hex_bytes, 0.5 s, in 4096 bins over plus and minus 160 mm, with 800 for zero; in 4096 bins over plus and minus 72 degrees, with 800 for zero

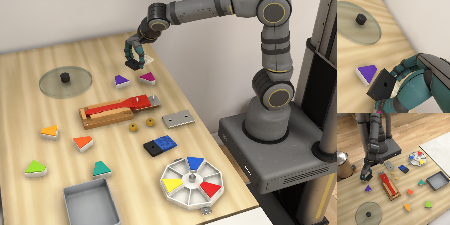R -104 744 1181, 0 100 -3, -64 2 76, 44, tips 13 9 105, 18 65 105, 3 66 105. Base. Camera 843, 0 63 78, 100 0 0

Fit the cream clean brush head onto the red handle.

7EE3F88047F17F5962A31800800800800800800800800800800800800
